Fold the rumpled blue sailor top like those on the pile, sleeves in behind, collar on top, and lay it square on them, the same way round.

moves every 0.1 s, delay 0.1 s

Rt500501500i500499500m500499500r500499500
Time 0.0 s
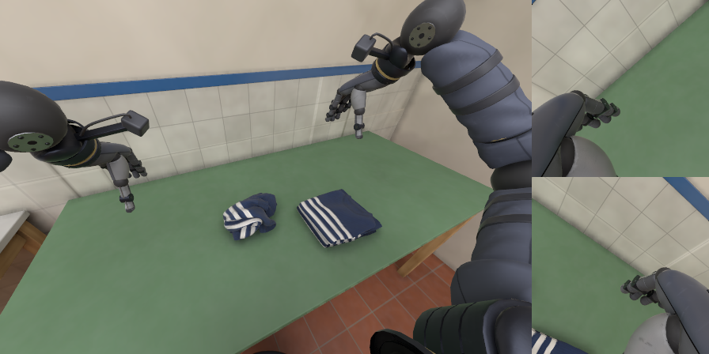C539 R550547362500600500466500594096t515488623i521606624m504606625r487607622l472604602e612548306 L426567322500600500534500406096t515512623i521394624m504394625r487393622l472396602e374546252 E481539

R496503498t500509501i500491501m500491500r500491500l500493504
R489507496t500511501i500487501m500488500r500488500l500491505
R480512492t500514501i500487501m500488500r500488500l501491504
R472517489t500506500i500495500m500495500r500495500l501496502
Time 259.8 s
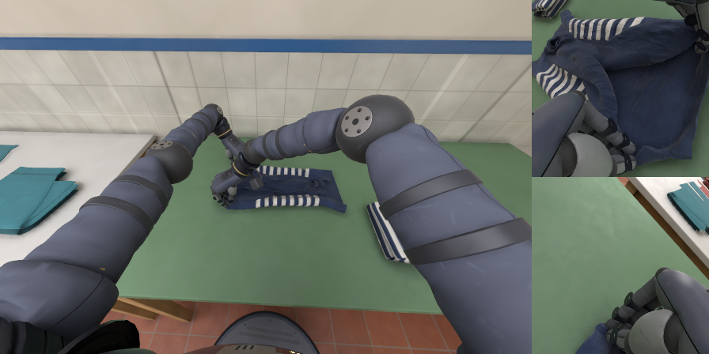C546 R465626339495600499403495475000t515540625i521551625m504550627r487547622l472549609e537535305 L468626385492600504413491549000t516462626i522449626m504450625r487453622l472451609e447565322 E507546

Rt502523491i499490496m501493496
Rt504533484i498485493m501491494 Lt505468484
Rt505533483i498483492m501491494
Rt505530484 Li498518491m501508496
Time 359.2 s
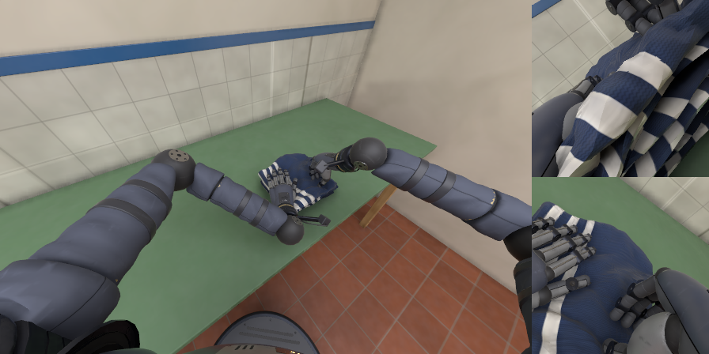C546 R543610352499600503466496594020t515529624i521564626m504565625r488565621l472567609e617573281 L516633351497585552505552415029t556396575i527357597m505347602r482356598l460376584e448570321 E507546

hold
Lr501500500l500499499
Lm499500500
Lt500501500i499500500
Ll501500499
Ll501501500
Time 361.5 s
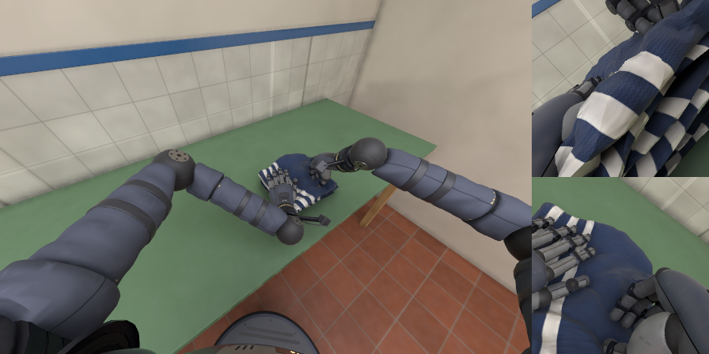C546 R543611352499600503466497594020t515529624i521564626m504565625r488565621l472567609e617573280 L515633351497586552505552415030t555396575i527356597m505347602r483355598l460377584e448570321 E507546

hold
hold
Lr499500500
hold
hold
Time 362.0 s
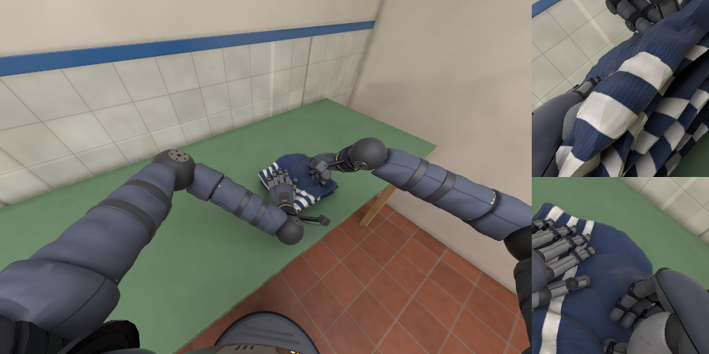C546 R543611352499600503466497594020t515529624i521564626m504565625r488565621l472567609e617573280 L515633351497586552505552415029t555396574i526357597m504347602r483355597l460377585e448570321 E507546

hold
Li500501501m499500500
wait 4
Lt499500500r501500500
Lm501500500
Li501500500
hold
Lt501501501i500500499m500500501
R501501501
R503501502
R506502502 Lt502500500
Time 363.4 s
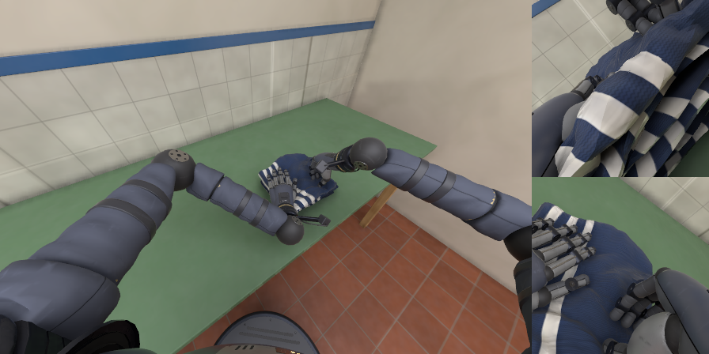C546 R543611352499600503466497594020t515529624i521564626m504565625r488565621l472567609e617573280 L516633351497586552505552415030t555396575i527357596m504346602r483355597l460377585e448570321 E507546

R507502503
R508502504 Li500500501r499500500
R508502504500499499500 Lm500501500
R508502504
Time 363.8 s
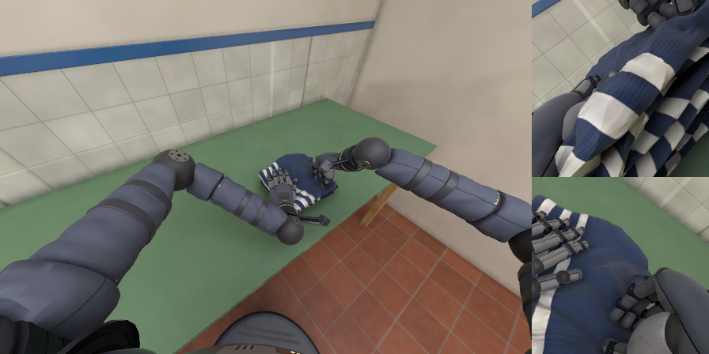C546 R547612354499600503465497594020t515529624i521564626m504565625r488565621l472567609e618572279 L515633351497586552505552415030t556396574i527356596m504346602r482355597l460377585e448570321 E507546

R509502504 Lm500500499
R509502504t499500500 Lt500501501m500500499
R509502504 Lm500500498
R508502504 Lm500500498
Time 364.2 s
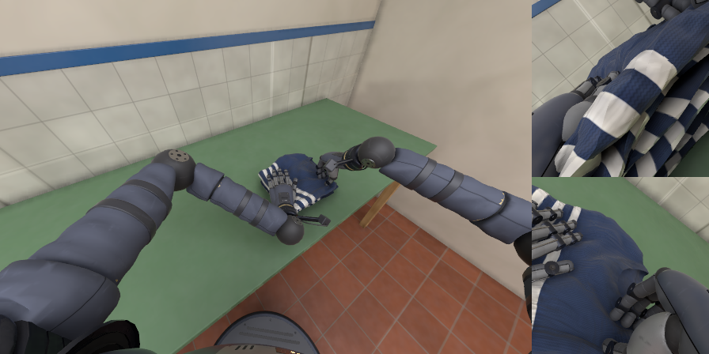C546 R550612355499600503465497594020t516529624i521564626m504565625r488565621l472567609e619572278 L515633351497585552505552415028t556396574i527357597m504349605r482355597l460377585e448570321 E507546

R508502504 Lm500499497
R509502504 Lt500500501m500499496
R509502504 Lm500495490
R509502504 Lm500495490
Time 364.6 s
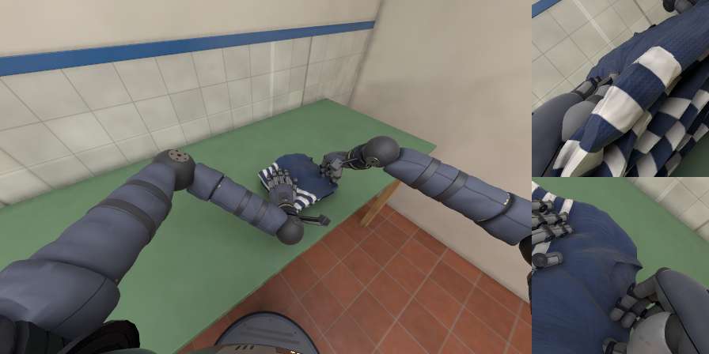C546 R554613357499600503465497594020t515529624i521564626m504565625r488565621l472567609e620572277 L516633351497585552505552415029t556396575i527357597m504348602r482355597l460377585e448570321 E507546

R509501504 Lm500495491
R509501504 Lt501501500m500501502r501500500
R508501504 Lm500502505
R508501504 Lt501500500
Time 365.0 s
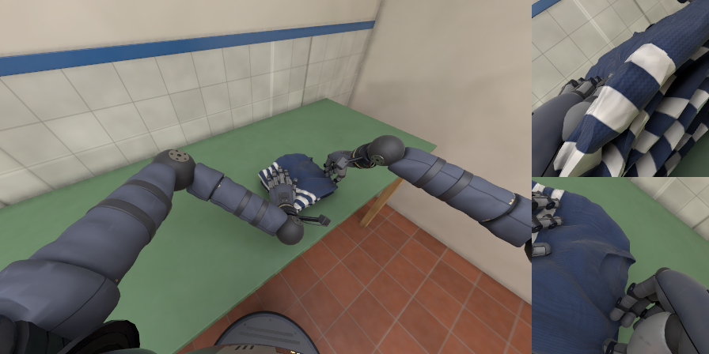C546 R558613359499600503465497594020t515529624i521564626m504565625r488565621l472567609e621572276 L516633351497586552505552415031t556396574i527357597m504345598r482355597l460377585e448570321 E507546

R508501504 Lm500502504
R508501503
R506501503 Lm500501502
R504501502 Lt500500501r500501501
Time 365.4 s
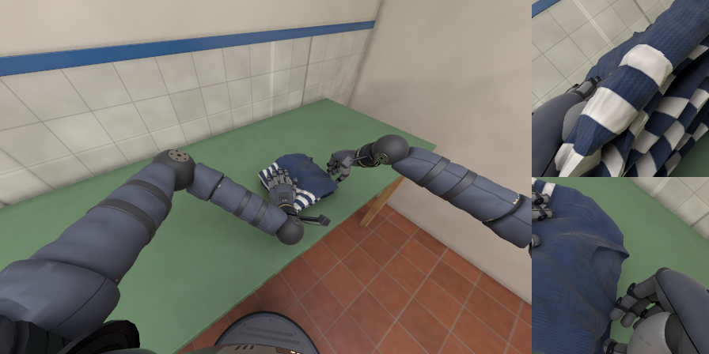C546 R561614360499600503465497594020t515529624i521564626m504565625r488565621l472567609e622572275 L515633351497586552505552415030t556396574i527357597m504346601r483355597l460377585e448570321 E507546

hold
hold
hold
R503496501
R506492502500500501500 Lm500501501
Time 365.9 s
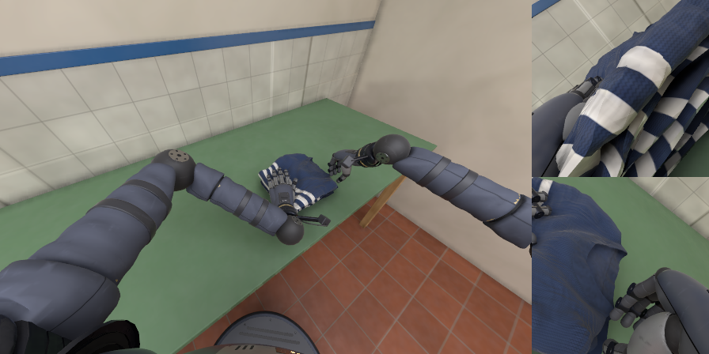C546 R562614360499600503465497594020t515529624i521564626m504565625r488565621l472567609e622571275 L515633351497586552505552415030t557397575i527357597m504346602r483356598l460377585e448570321 E507546

R508487501501499501500
R508482500
R504479497502498501500
R500479493503497501500 Lr500499500
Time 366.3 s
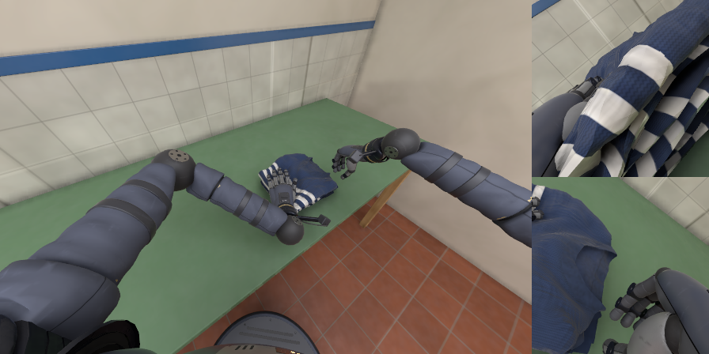C546 R565607361498600504464495593020t515529624i521564626m504565625r488565621l472567609e624569273 L515633351497586552505552415029t555396574i527357597m504347602r483356598l460377585e448570321 E507546

R498479492503496501500
R497478491503496502500
R497478491502496502500
R497479491502496501500
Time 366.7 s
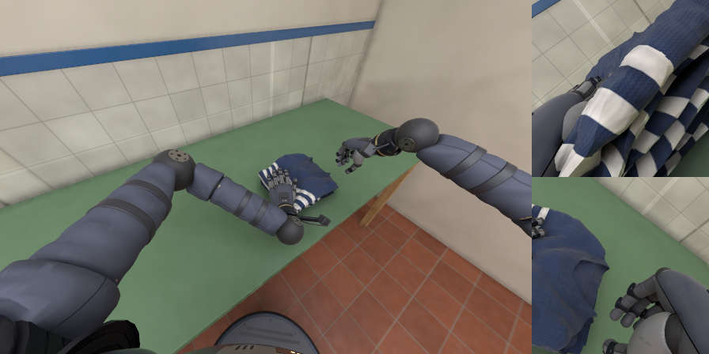C546 R564598357496599509459490591020t515529624i521564626m504565625r488565621l472567609e627566270 L515633351497586552505552415029t555396574i527357597m504347602r482355597l460377585e448570321 E507546

R497479490503496501500 Lr500501500
R497480489504495502500
R496481487504495502500 Lr500500499
R496482486504495502500 Lm499500500
